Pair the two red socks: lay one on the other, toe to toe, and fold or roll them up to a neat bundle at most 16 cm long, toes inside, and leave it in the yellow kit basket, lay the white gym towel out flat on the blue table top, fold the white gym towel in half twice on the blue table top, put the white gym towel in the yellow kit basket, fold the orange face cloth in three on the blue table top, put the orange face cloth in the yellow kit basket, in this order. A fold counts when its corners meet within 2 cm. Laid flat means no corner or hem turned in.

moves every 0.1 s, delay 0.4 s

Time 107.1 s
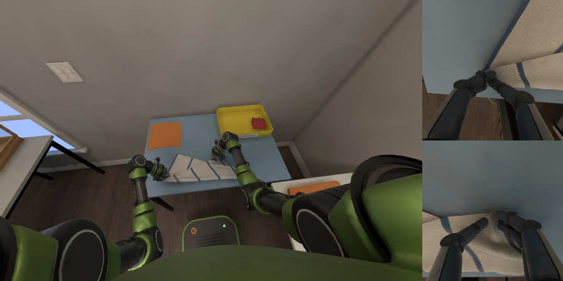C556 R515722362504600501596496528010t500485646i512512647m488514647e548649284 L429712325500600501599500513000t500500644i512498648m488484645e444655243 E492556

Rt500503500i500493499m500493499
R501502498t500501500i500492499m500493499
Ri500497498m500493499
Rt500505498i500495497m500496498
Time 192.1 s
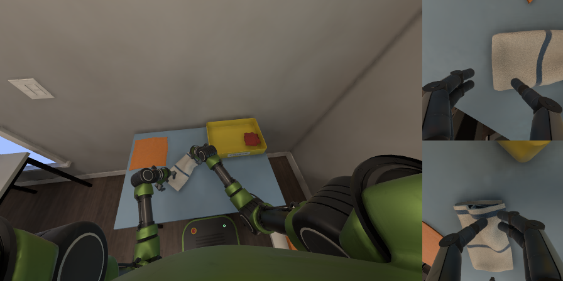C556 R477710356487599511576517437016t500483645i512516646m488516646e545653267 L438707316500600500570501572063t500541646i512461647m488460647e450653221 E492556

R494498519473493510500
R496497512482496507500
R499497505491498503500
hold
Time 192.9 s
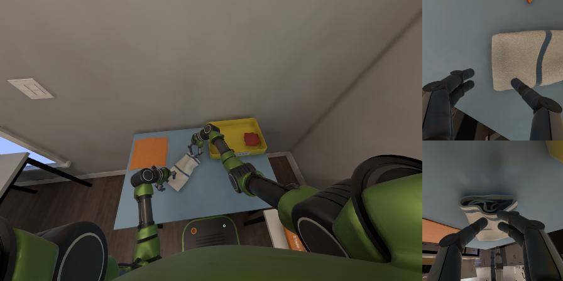C556 R473710365471587459582500443016t500483645i512516646m488516647e536639299 L438707316500600499570501572063t500541646i512461647m488460647e451653220 E492556

R499500488509502497500t500496500i500505500m500505500 L506502499502502498500t500496500i500504500m500504500
R498501475519505493500t500487500i500513500m500513500 L512505498504505496500t500495500i500505500m500505500
R497502460529508490500t500485500i500516500m500516500 L518508496506507493500t500495500i500505500
R496501455534509488500t500488500i500512500m500512500 L520509495508508492500t500495500i500505500m500505500
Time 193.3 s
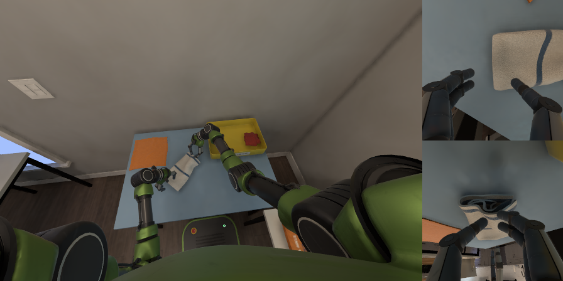C556 R473710365472587459582500443016t500483645i512516646m488516647e535639300 L438707316500600500570500572063t500541646i512461647m488460647e451653221 E492556

R496504459531508489500 L518513495507507493500i500502500m500503500
R497509469525506492500 L514517497506506494500t500493499i500506499m500506499
R498517482516503495500 L509521500t500497499i500502499m500503499
R499524492 L505524501t500500501i500501500m500501500
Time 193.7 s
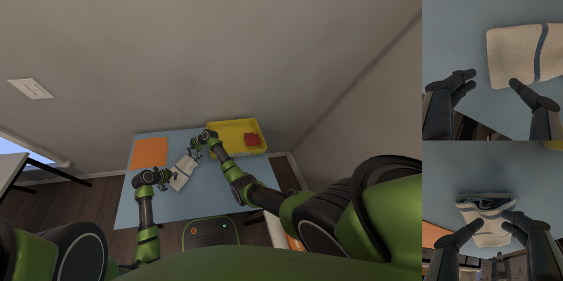C556 R473711357478596481579506439040t500471646i512528647m488528647e541650277 L443709316505600504574494567055t500536646i512465647m488464647e451653218 E492556

R500526497 L502525500t500502500
R501525499 L501523499
R501517499 L500515499
L500507499
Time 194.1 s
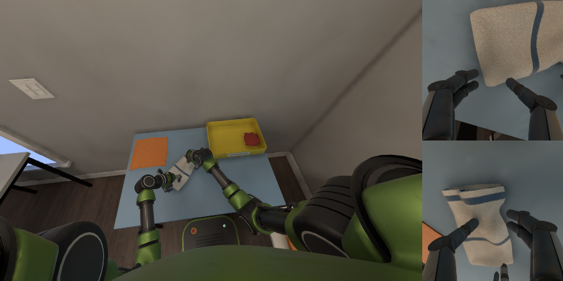C556 R472714349487599508576516437047t500467646i512532647m488532647e545654266 L447714316512599509577485562045t500531645i512469646m488469646e452652218 E492556

hold
L501503499t500500501m500499500
R501504499 Li500499500
hold
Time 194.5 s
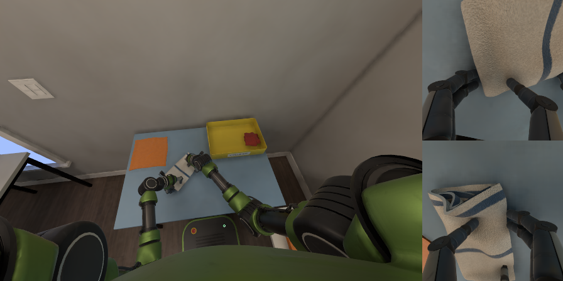C556 R471721348487599511576517437047t500467645i512532647m488532647e545653265 L447722316512599510577484562047t500533645i512468646m488468647e452653218 E492556

R502504498500500502500
R503503498504500506500t500499501
R502503499505501508500 Lm500499501
R499503501 Li500499501
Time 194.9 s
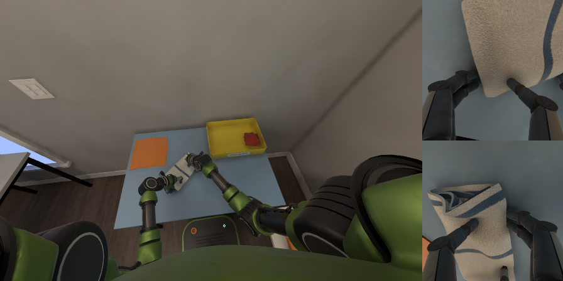C556 R471722349487598512576518438048t500467645i512532647m488532647e545654265 L447722316512599510577484562047t500533645i512469646m488469646e451653219 E492556

R495503504 Lm500498501
R491504507 Li500499501
R491505507498500498500 Lt500501500
R493508505495500494500i500500501
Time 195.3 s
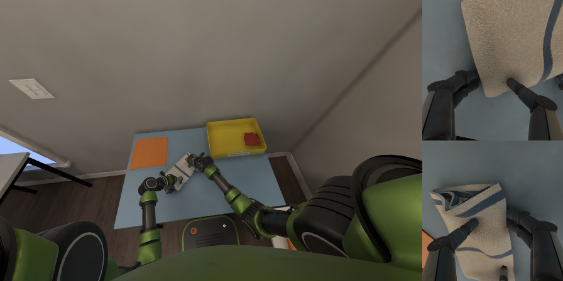C556 R471721349481597515575524438048t500467646i512531646m488531646e547654263 L447722316512599510577484562047t500533646i512468646m488468646e451653219 E492556

R496509503494500493500m500500501
hold
R499508501t500496501
hold
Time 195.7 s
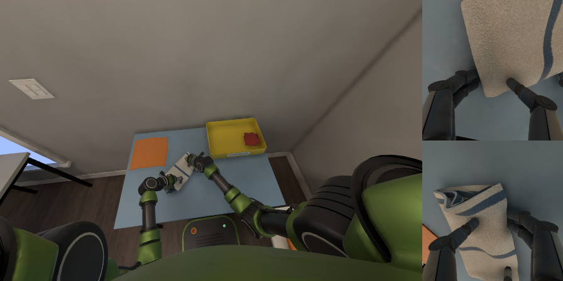C556 R469721350480597516574525438047t500468646i512532646m488532646e545654265 L447722316512599510577484562047t500533646i512468647m488468647e451653219 E492556

R500508500499500499500t500495501m500498500
Rt500494501i500498500 Li500498500
Rt500493501
Rt500501501i500495500m500495500 Lt500496500i500504500m500503500
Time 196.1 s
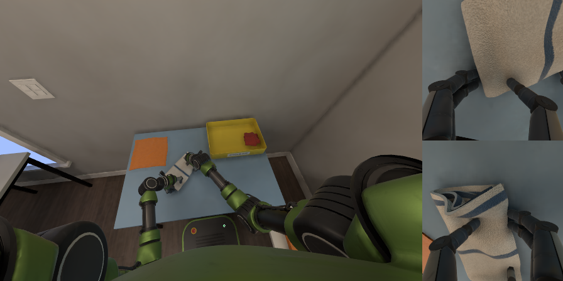C556 R468722351486598511575518437046t500470645i512533647m488533647e542653268 L447722317512599510577484562048t500533645i512468647m488468647e451653219 E492556

R499506501t500503501 L501504499t500495500i500505500m500505500
R498505501t500504501i500495500 L502504500
R499505501t500504501i500495500m500495500 Lt500499500i500505500m500505500
R499505500t500504501i500495500m500495500 L503503501i500505500m500505500
Rt500504501i500495500m500495500 Lt500501500i500505500m500505500
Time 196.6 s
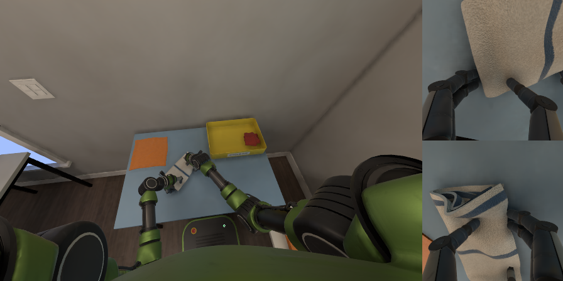C556 R468722352486598512575518437042t500471645i512530647m488531647e542653268 L447722316512599510577484562045t500532646i512470647m488469647e451653219 E492556

R500506500t500504501i500495500m500494500 L503503501i500505500m500505500
R500506500t500499501i500494500 Li500505500m500505500
R499506500t500498500m500494500 L503502501i500505500m500504500
R499507500i500494499m500493499 L503502501i500505500m500505500
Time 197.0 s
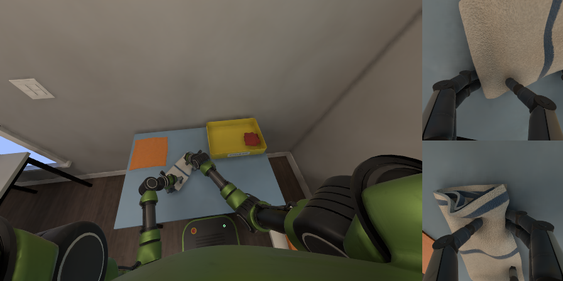C556 R468721352486598512575519437036t500475645i512527647m488528647e542653269 L448722317512599510577484562040t500531645i512475647m488473646e451653219 E492556

R499506501i500493499m500493499 L503502501i500505500m500504500
R499506501m500493499 L503503501i500505500m500504500
R498506501i500494500 L502502501i500505500m500504500
R498505501i500494500m500494499 L502502501i500506499m500504500
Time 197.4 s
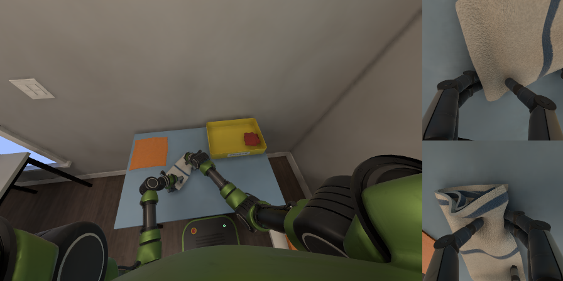C556 R467722352486598512575519437032t500476645i512524647m488526647e542653269 L448722317512599510577484562033t500530645i512481647m488479646e451653220 E492556

R498505502m500494499 L502501502i500506499m500504500
Ri500493499m500494499 L503501502i500506499m500505500
R498504502i500493499 L503501502i500505500
Ri500493499m500494499 L502501501i500505500m500505500
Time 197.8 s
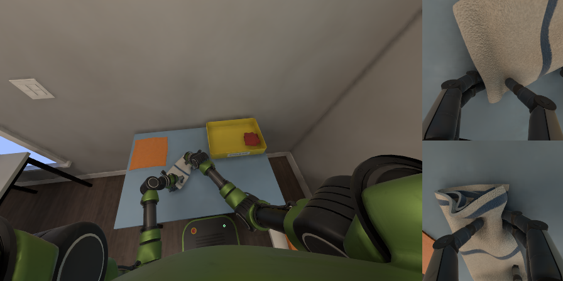C556 R467722353486598512575518437027t500477644i512520647m488522647e541652270 L449722318512599510577484562029t500531645i512486647m488483646e450653220 E492556

R499503501m500494500 L501500500i500505500m500505500
Ri500493499 Li500506499m500505500
Rm500494499 Li500507499m500505500
Ri500493499m500493499 Lm500505500
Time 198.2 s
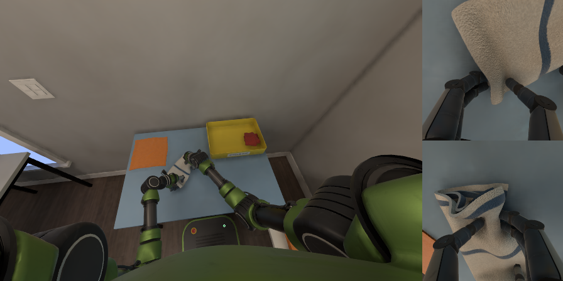C556 R466721353486598512575518437024t500477644i512516647m488520647e541652270 L450722318512599510577484562026t500531645i512489647m488487646e450653220 E492556

Ri500493499m500493499 Li500506499m500505500
Ri500493499 Li500506499m500505500
Ri500492499m500493499 Lm500505500
Ri500492499m500498499 Lt500494499i500505498m500503498
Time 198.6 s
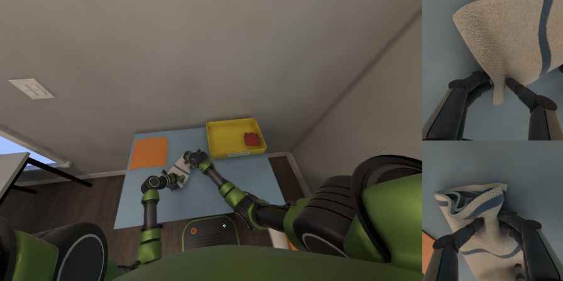C556 R466721353486598511575518437022t500476644i512513647m488517647e541652270 L450722318512599510577484562022t500532645i512494647m488493647e450653220 E492556

Rt500502500i500494497m500495498 Lt500488497i500508496m500506496
Rt500508499i500491496m500491497 Lt500484496i500510494m500508495
Rt500513497i500488494m500487496
Rm500488496 Li500508496
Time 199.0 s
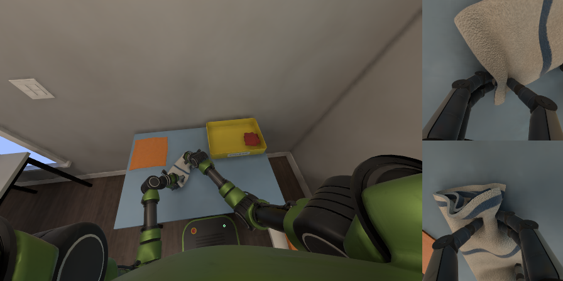C556 R466721353486598511575518437020t500475645i512510648m488514647e541652270 L450722318512599510577484562018t500533646i512497647m488498647e450653220 E492556

hold
Rt500511497i500489495m500490496
R501502499 L500500499i500508497
R500493500 L498490499
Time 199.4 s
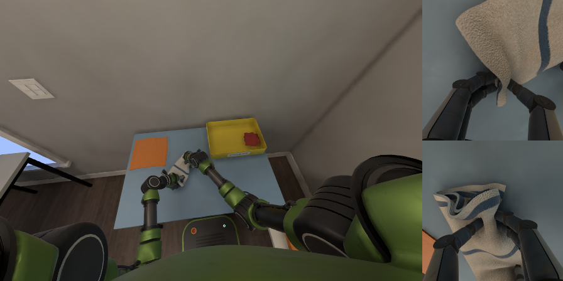C556 R466721353486598511575518437016t500477644i512508647m488512647e541652270 L450722318512599510577484562010t500528644i512500645m488502644e450653220 E492556

R500481500 L496477499
R498468501 L494464499
R498459502t500510497m500491497 L493456498m500505498
R497454502t500510497i500490496 L492452499
R497453503 L491452500i500508496
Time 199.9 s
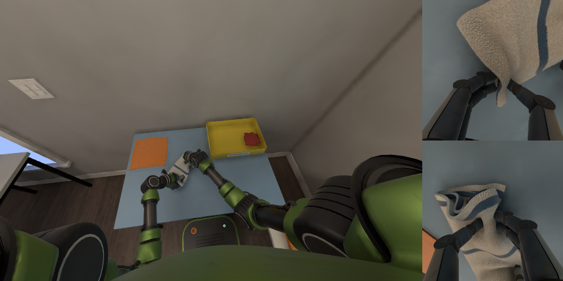C556 R466720353486598511575518437013t500478644i512507646m488510646e541652270 L450720318512599510577484562009t500527644i512500645m488502644e450653219 E492556

R497456503i500490496 L491455501
R497461503m500492497 L492460501
R498472502i500490496 L494472500
L497485500
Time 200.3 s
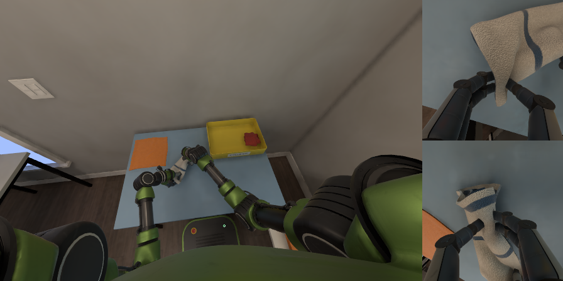C556 R465707353486599511575517437010t500480644i512506646m488508646e541652269 L447705318512599510577484562009t500527644i512500645m488502644e451653218 E492556

hold
Ri500490496
hold
hold
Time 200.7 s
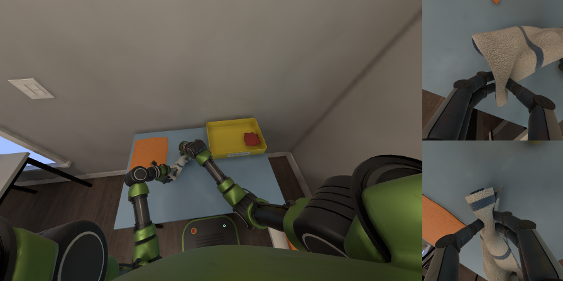C556 R464695354486599511575517437010t500480644i512505646m488508646e540652270 L445693319512599510577484562009t500528644i512500645m488502644e451653221 E492556

Rt500511497m500492497
hold
hold
Rt500511496i500489495m500491496
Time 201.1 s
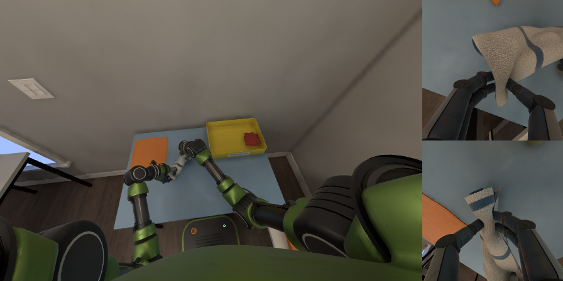C556 R464695354487599510576517437010t500479644i512505646m488508646e540652271 L444692319512599510577484562009t500527644i512500645m488502644e451653221 E492556

hold
hold
hold
hold
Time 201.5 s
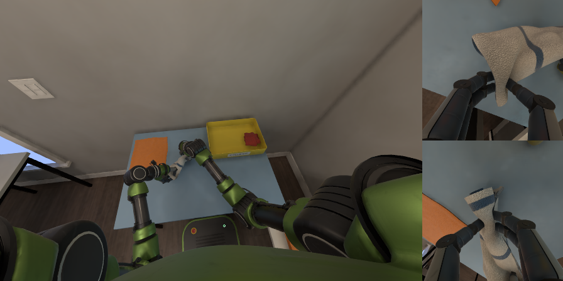C556 R464695354487599510576517437010t500480645i512505646m488508646e540652271 L444692319512599510577484562009t500527644i512500645m488502644e451653221 E492556

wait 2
R505506498 L505510495501501502500
R508515495 L510520492503501504500
R513522492 L515528488504501505500
R515525490501500501500 L517531486504501505500
R519526487 L518531484502500502500
R521526484 L519531483499500499500
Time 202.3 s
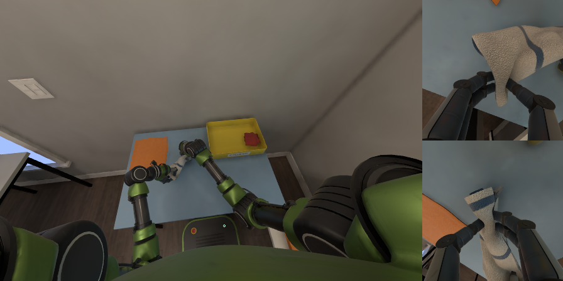C556 R465696353487599510576517437010t500480645i512505646m488508646e540652270 L445694318511599510577485562009t500528644i512500645m488502644e451653221 E492556

R524526483 L520530482497500496500
R524524482 L520528482496501495500
R523522483 L519526483497501496500
R520519485 L517523485
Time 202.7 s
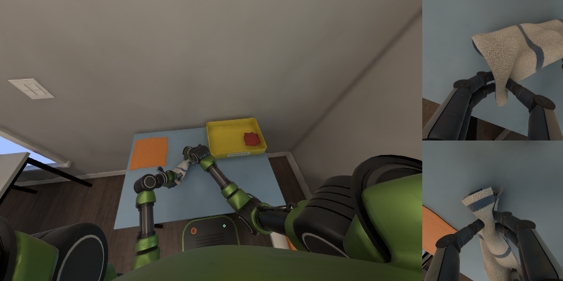C556 R469705350486598511576518437010t500480645i512505646m488508646e544653266 L450704314507599514578486561009t500527644i512500645m488502644e451651213 E492556

R518517486 L516521486
R516515488 L514518487
R512510492 L509513490
L505507494500500500500
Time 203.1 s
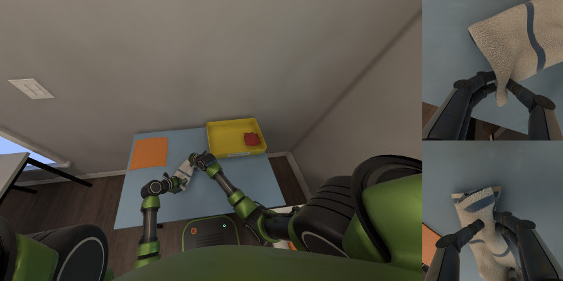C556 R477713344486598511576518437010t500480645i512505646m488508646e550655259 L457713309512599510578485561009t500527644i512500645m488502644e451650209 E492556

R503501499
R501500500
L500501498
hold
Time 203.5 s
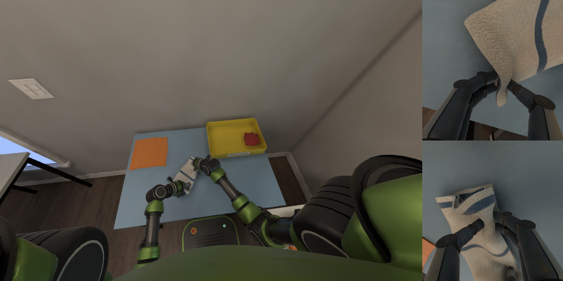C556 R482718340486598511575518437010t500480645i512505646m488508646e554655254 L461718306512599510578484561009t500527644i512501645m488502644e449649206 E492556

R501499499t500508497i500493497m500495498 L499500497t500491498i500504498m500501499
R503498498t500498499i500508500m500508500 L498500496t500498500i500487502m500485503
R504498497t500486501i500523501m500524501 L497500495t500507501i500470502m500474503
R505498497t500483501i500528500m500525501 L497500495t500510501i500466501m500470502
R504498496t500483501i500528499m500525500 L496499496t500512501i500471499m500475500
R504498496t500492500i500515499m500513499 L496498496t500506500i500484499m500481499
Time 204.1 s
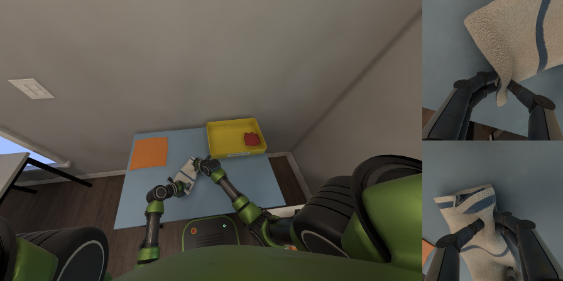C556 R482718340486598511575518437010t500480645i512505646m488508646e554655254 L461719306512599510577484561009t500528644i512500645m488502644e449649205 E492556

R504498495m500505499 L496498496i500494499
R505499496i500501500 L496499496i500499500
R505498496 L496499496m500498500
R505498496 L496498496
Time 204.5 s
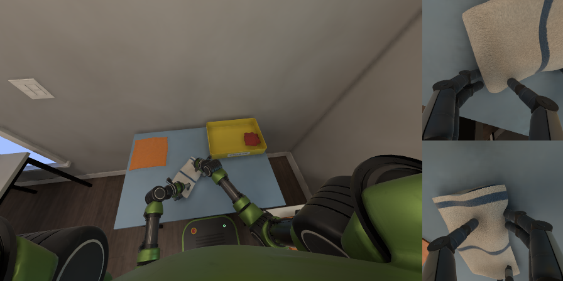C556 R483718339486598511575518437050t500464645i512531647m488532647e555655253 L460719304512599510578484561047t500536645i512469647m488474647e450649204 E492556

R504498496 L497498496
R504499496 L497498497
R504499496 L497499497
hold
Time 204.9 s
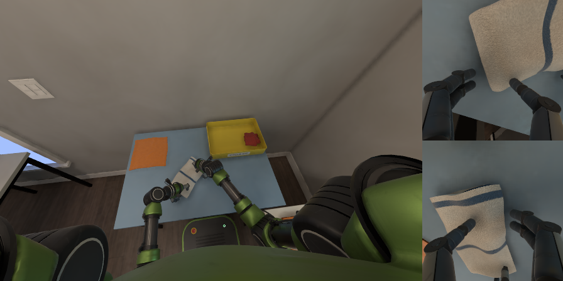C556 R485717338486598511575518437059t500461645i512537646m488537646e556655251 L458718303512599510578484561058t500538645i512463647m488463646e451648203 E492556

hold
hold
hold
hold
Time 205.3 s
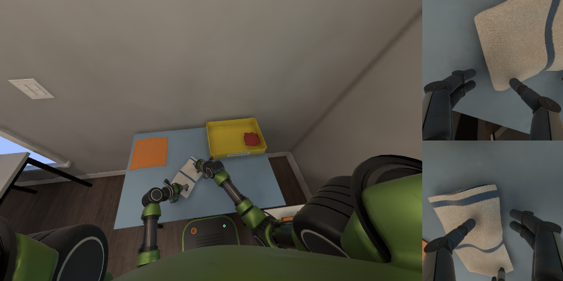C556 R486717337486598511575518437059t500461645i512537646m488537646e557655250 L457718302512599510578484561058t500538645i512463647m488463646e452648203 E492556

R504489505499500500500 L500489500
R508481513497499500500 L498480501499499501500
R513482529488499502500 L494478505496498504500
R516491542479498503500 L490485508494496507500
R516497549474497504500 L487491511492496509500
R515499546475497504500 L488495510493496509500
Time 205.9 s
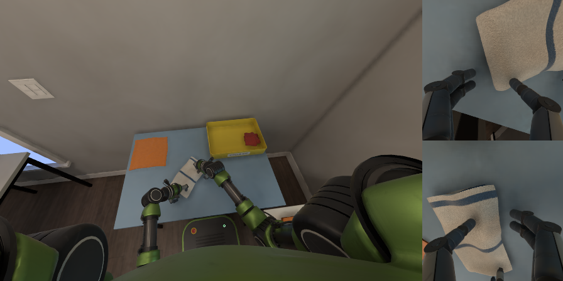C556 R487715338486598511575518437059t500461645i512537646m488537646e557655250 L457716302512599510578484561058t500538645i512463647m488463646e452648203 E492556

R511498530483498503500 L492497507495497506500
R506498514
hold
hold
